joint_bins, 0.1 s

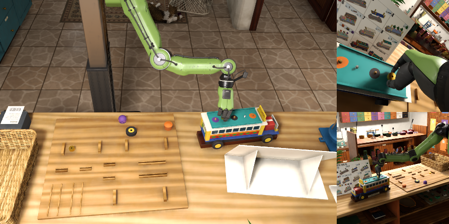R joints 24 38 70 -94 82, 480 -551 166, 0 5 -100, -14 -99 -5, 14, tips 16 27 124, 15 67 126, 6 45 69, -10 42 61. Torso joints 893. Base. Camera 105 -1492 1172, 9 69 -72, 100 -8 4

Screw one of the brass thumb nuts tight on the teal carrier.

128 128 128 128 128 40 123 130 128 132 126 128 128 128 128 128 128 128 128 128 128 128
